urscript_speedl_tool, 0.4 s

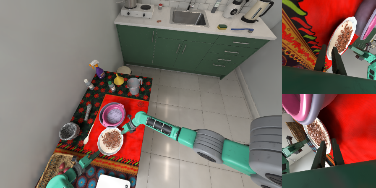R -146 810 79, -62 71 -35, 62 71 35, 18. L -307 811 -51, 46 70 54, 46 -71 54, 18. Base. Camera 856, 0 88 47, 100 0 0

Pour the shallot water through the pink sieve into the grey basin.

speedl(in_tool([0.000, 0.003, 0.047, 0.00, 0.00, 0.00]), a=5) # right
rq_move(210) # right
speedl(in_tool([-0.001, -0.003, 0.049, 0.00, 0.00, 0.00]), a=5) # left
rq_move(212) # left
set_base([0.000, 0.000, 0.000])
